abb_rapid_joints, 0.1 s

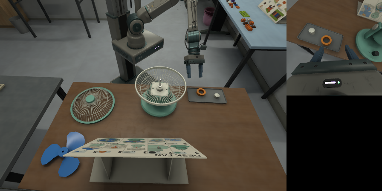R joints -62 60 -73 117 84 16 143, 630 -24 831, 58 -46 -67, -44 -87 22, 72. Torso joints 393. Base. Camera 874 -643 1430, -46 39 -79, 68 74 -3
MoveAbsJ [-61.9,59.5,-72.9,116.5,83.6,16.0,143.3], vmax, fine, tool0;
g_MoveTo 71.7;
Set_torso [393.5];
Set_base [0.0,0.0,0.0];

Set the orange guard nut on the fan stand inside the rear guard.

MoveAbsJ [-58.9,61.2,-69.4,113.0,90.3,15.2,147.1], vmax, fine, tool0;
